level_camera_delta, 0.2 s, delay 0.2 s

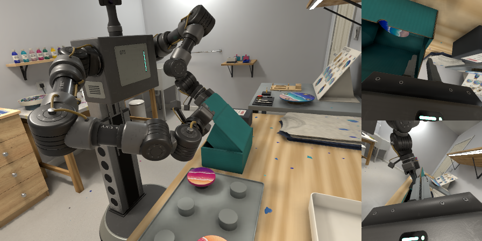R 59 231 675, 33 -11 94, 63 -71 -31, 2. L 150 315 830, 69 64 -34, 42 2 91, 26. Base. Camera 449, -3 37 93, 100 8 0

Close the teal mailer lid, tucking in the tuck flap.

R499502501498500496502 L500484539505511500500 B500500500
